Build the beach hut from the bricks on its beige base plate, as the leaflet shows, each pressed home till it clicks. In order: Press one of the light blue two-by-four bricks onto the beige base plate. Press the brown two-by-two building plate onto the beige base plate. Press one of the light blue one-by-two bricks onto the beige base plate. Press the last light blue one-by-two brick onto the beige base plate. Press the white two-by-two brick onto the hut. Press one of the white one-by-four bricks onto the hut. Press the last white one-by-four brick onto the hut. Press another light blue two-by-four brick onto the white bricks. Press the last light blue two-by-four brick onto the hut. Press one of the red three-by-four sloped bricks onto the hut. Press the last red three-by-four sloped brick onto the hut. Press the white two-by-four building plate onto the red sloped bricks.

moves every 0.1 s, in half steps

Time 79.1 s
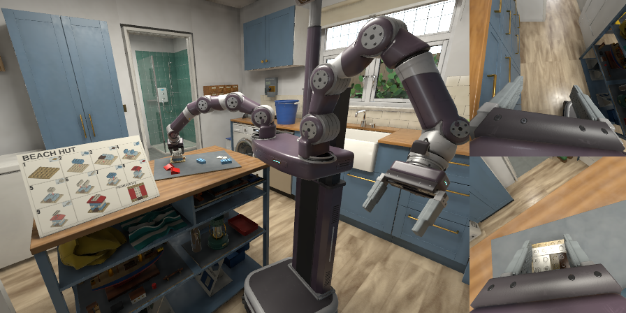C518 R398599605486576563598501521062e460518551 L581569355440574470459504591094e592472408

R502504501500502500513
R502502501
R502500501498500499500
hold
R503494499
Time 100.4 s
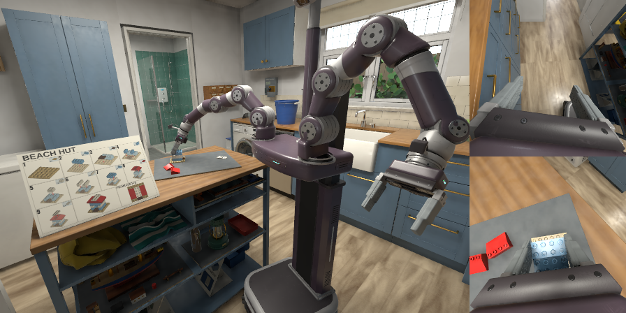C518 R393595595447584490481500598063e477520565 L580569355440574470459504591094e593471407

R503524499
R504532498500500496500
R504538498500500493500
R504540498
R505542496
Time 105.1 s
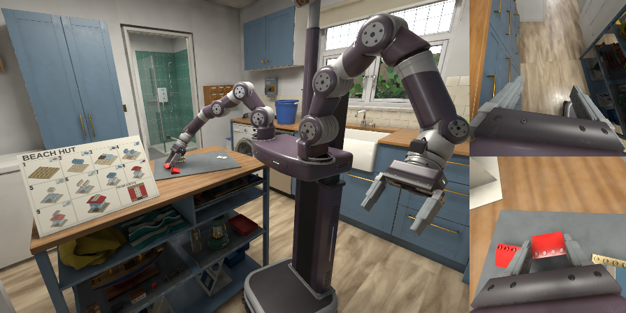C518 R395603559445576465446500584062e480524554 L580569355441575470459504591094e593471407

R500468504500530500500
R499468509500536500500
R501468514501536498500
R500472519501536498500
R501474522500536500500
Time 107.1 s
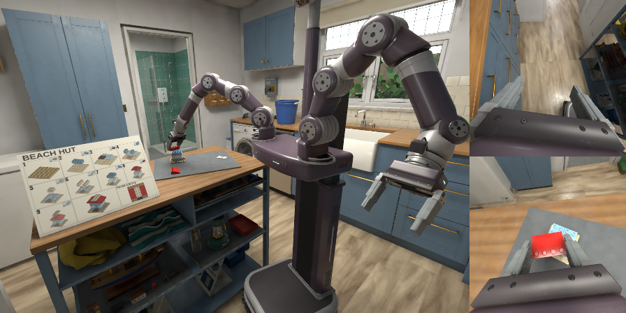C518 R397584589455576547572500569062e469492547 L580569355440574470459504591094e593471407

R503496534500536500500
R504498533500536500500
R504500533500536500500
R504502533502538501500
R504502533503536499500
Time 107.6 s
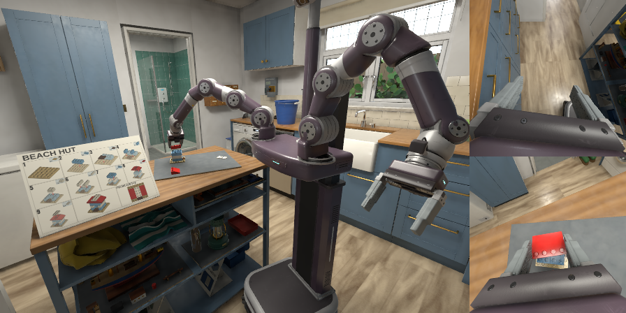C518 R398585598474576559592500539062e465498548 L580569355440574470459504591094e593471407

R504508528503532499500
R504514521502530501500
R503510511500518500500
R501502503
hold
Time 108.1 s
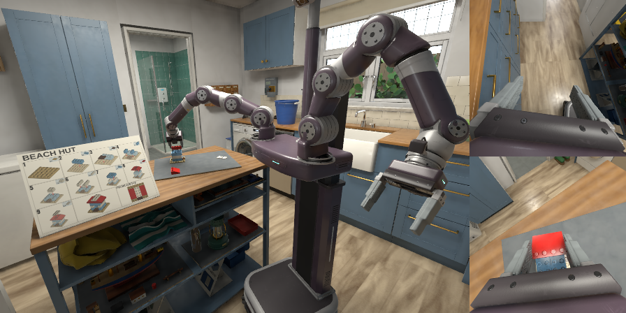C518 R398587602488576563598500519062e461506549 L580569355441575470459504591094e593471407

hold
R500502496501498503500
R498506492
R498504492499498502500
hold
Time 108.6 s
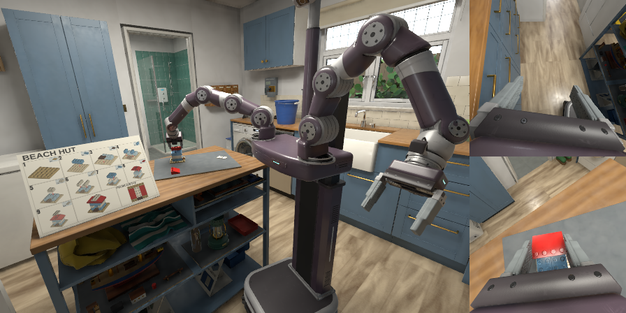C518 R398588601486576563598501521062e461506548 L580569355441575470459504591094e593471407

hold
hold
R503500502
R503502502500502500500
R502504501
R500504500
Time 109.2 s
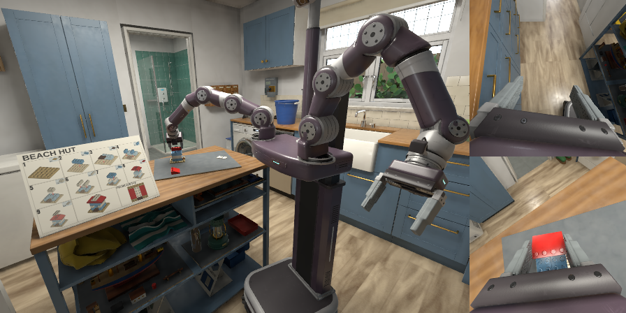C518 R398589601486576563598501520062e461506548 L580569355441575470459504591094e593471407

R502508501
R502512501
R504518500498500499500
R504526500497500498500
R504534500495500497500
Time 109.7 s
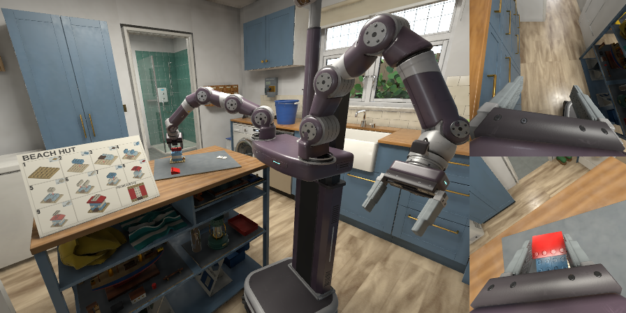C518 R398590601485576564598502520062e460507548 L580569355440574470459504591094e593471407

R506540501494500494500
R506540501
R506544501493500496500
hold
hold
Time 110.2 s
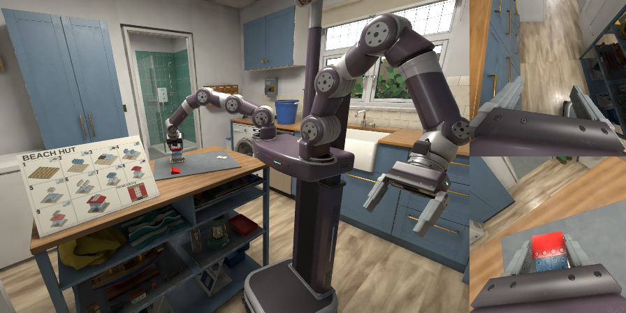C518 R398590601485576563598502520062e460509549 L581570355440574470459504591094e593471407

hold
R504522500497500498500
R503506502500500500500
R502502501
R502500501500500500513
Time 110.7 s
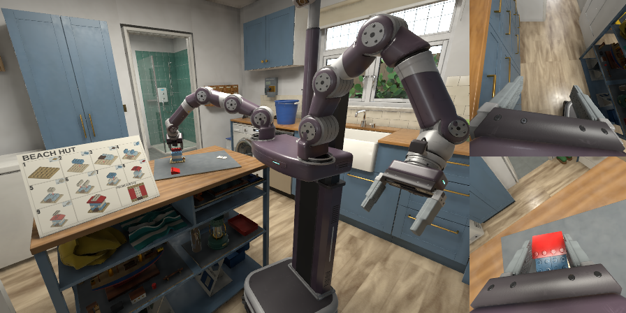C518 R398590601485576563598502520062e461507548 L580569355441575470459504591094e593471407

hold
hold
hold
R502496501
R502478501
R502460497500498500500
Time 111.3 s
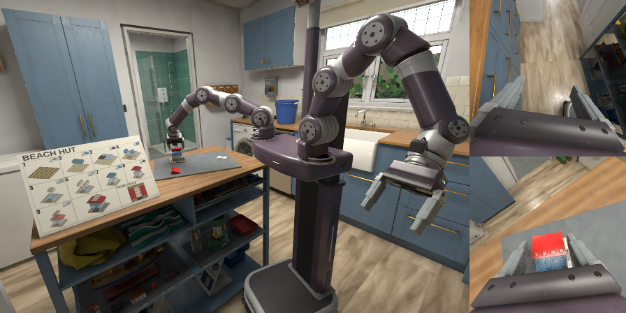C518 R398589601485576564598502520075e461506548 L580569355441575470459504591094e593471407

R504462481497486498500
R506476466494472499500
R508486458492466498500
R510492455492464498500
R509496454493464496500
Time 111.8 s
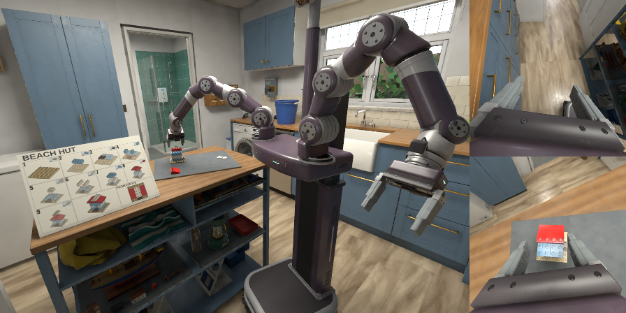C518 R400582592472579555590502544075e467493546 L580569355441575470459504591094e593471407

R510498452493464496503
R510500452493464496500
R510502452493464496500
R508504451496464495500
R509504450498464496500
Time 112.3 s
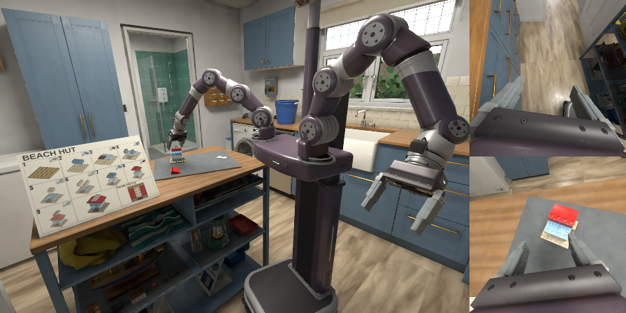C518 R401583579459582539570501572078e472486544 L580569355441575470459504591094e593471407

R511506451497464498500
R511506451498464499500
R511508451500464500500
R511510451499464502500
R514510450499464502500
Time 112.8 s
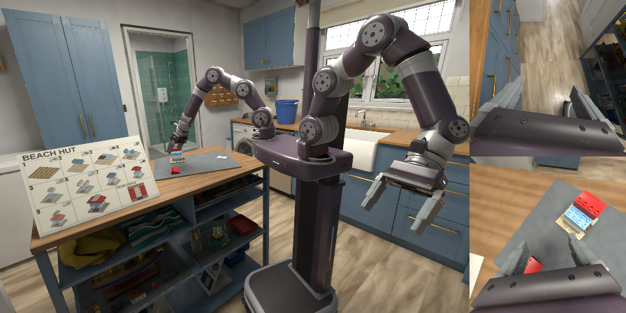C518 R404584565448583523542501591078e477484541 L580569355441575470459504591094e593471407

R514512450499464502500
R512514453501464503500
R510518455500464504500
R510520455499464506500
R511524458499464506500
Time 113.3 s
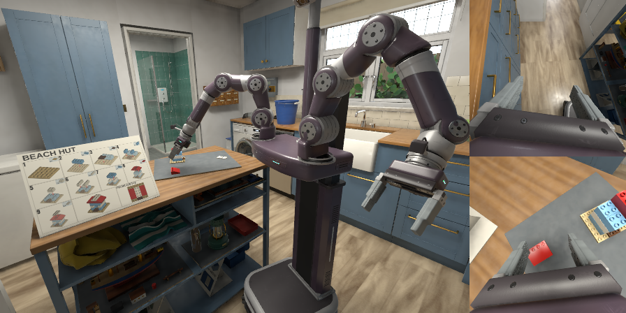C518 R407589552441581504508501600078e488493538 L580569355441575470459504591094e593471407

R511528462499464506500
R510532468498464508500
R506538478498466508500
R503538488498470508500
R500524496
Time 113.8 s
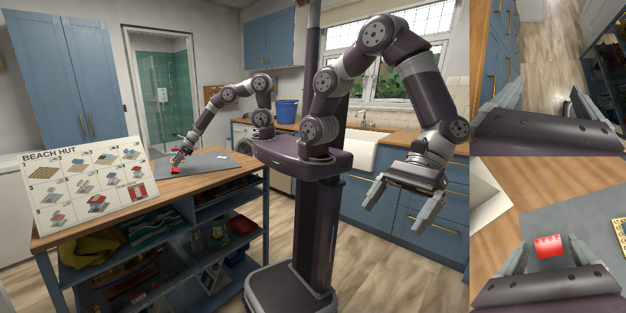C518 R409598544438577484476501597078e494508539 L580569355440574470459504591094e593471407

R500506500499494502500
hold
hold
R490516497500502500500
R482534494e473520502
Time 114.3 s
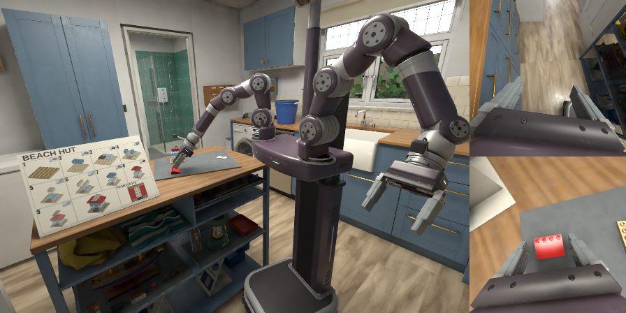C518 R408601543438576482473501596078e493510539 L580569355440574470459504591094e593471407

R481534496e475520504
R488524497e486520501 Le500502500
R494512499e491508499
hold
hold
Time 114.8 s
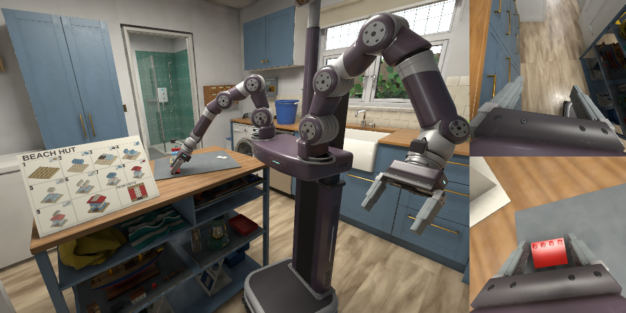C518 R405606542438576482474501596078e488513540 L580569355440574470459504591094e593470407

R502500501499500502473
hold
hold
hold
R500496500
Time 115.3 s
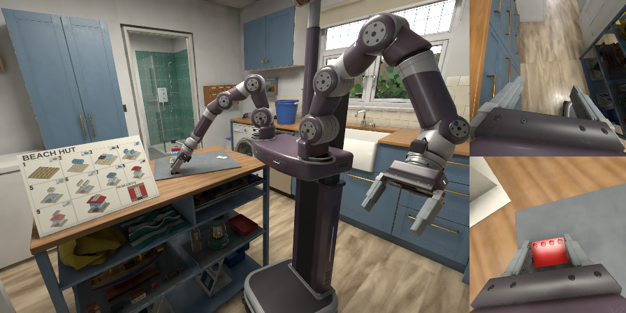C518 R405606542437576482474501596062e488514540 L580569355440574470459504591094e593470407

R500484500
R499472502500504500500
R500464504500516500500e500458493 Le497504505
R500460507501528498500
R499462513501534498500
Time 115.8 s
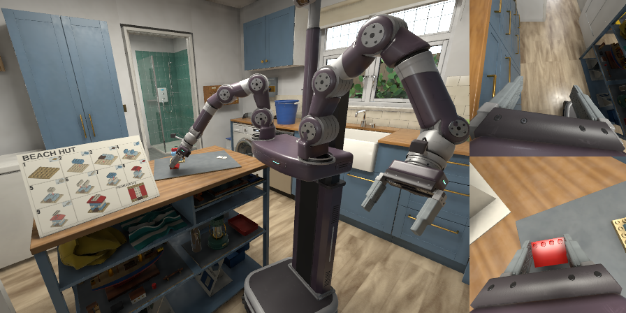C518 R405598544435576492489501599062e489506538 L580569355441574470459504591094e593471407

R497462517500536500500
R498464522500536500500
R498466527501536498500
R496468530501536498500
R495472532500536500500
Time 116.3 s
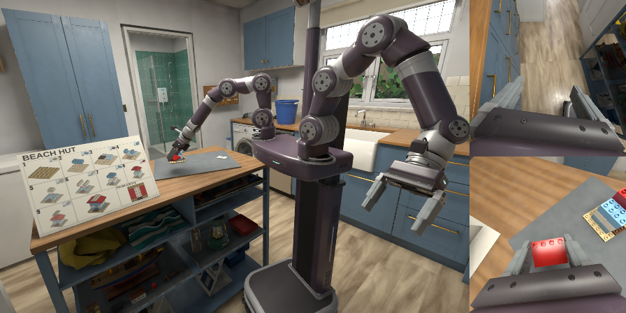C518 R404589550436576512520501598062e492499534 L580569355440574470459504591094e593471407

R495476536500536500500
R495476539500536500500
R497480540501536498500
R494482541503536499500
R493484543502536501500
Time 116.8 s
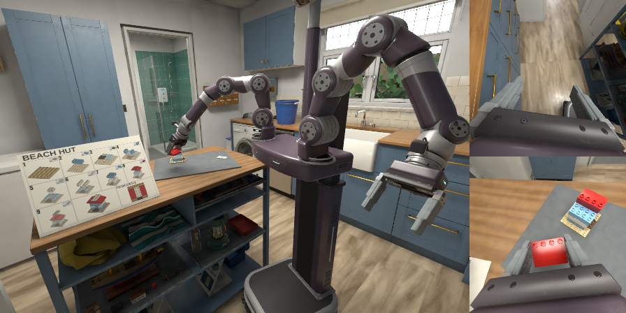C518 R403583561445576535555501584062e489496534 L580569355440574470459504591094e593471407

R495486544502536501500
R495490544500536500500
R495490544500536500500
R495492544502536501500
R498494543503536499500
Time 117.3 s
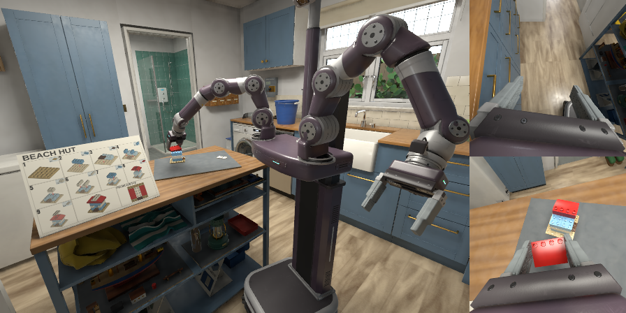C518 R402581573460576551580502560062e483498535 L580569355440574470459504591094e593471407

R498494543501536498500
R495496544500536500500
R496500542502536501500
R497504540502536501500
R497510536502532501500
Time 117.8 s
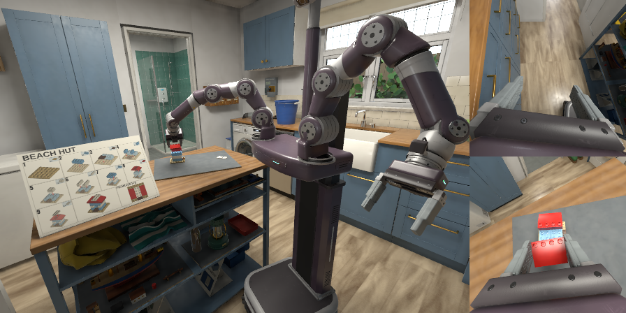C518 R401581584480576562596501529062e474504538 L580569355440574470459504591094e593471407

R500516528500528500500
R501512514500516500500
hold
hold
hold
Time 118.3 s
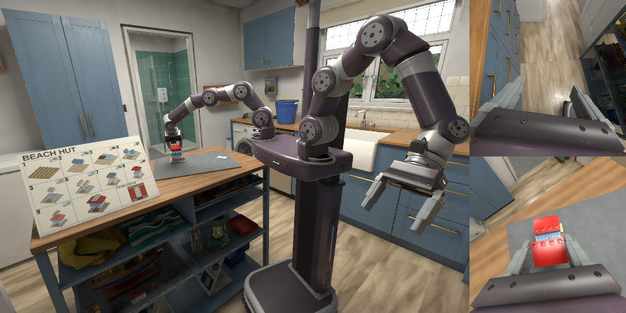C518 R401583587487576563598501519062e470509539 L580569355441575470459504591094e593471407

R500498512
R497500521502498501500
R496504526
R497506524
R498512515
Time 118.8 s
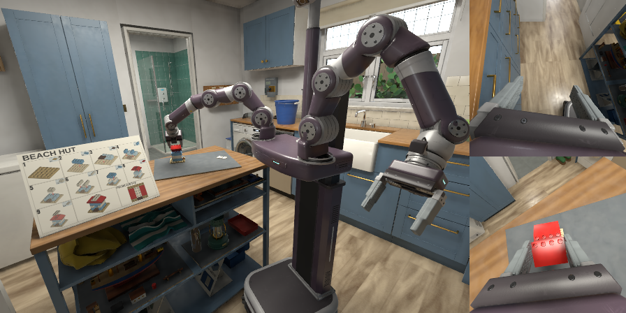C518 R400584593486576564598501520062e469511542 L580569355440574470459504591094e593471407

R499518506
R501518503
R501516503
hold
hold
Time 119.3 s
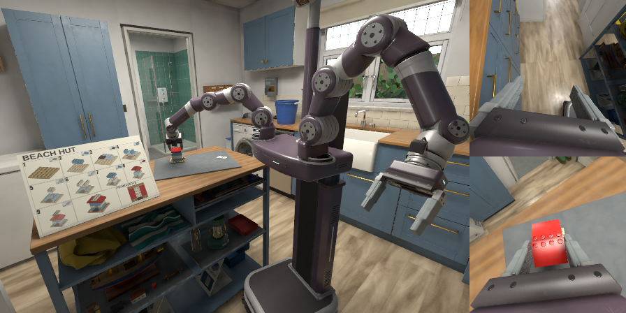C518 R400588593486576564598501520062e468514542 L580569355441575470459504591094e593471407

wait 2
R502500501
R502502501
R500504500
R500504500
R502506501
